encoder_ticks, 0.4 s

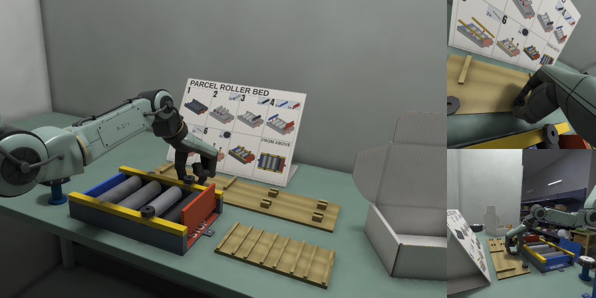R joints 0 24 76 -15 -66 26, 741 -35 849, -1 0 -100, 91 -41 -1, 10, tips 20 35 148, 21 77 150, 8 52 86, -13 49 76. Torso joints 703. Camera 15 -529 1283, 81 46 -35, 51 -86 6
2053,2320,2907,1876,1299,2340,10,20,35,148,21,77,150,8,52,86,-13,49,76,703

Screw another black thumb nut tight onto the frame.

2055,2307,3005,1927,1236,2243,0,21,47,145,23,65,147,8,52,80,-13,49,72,703
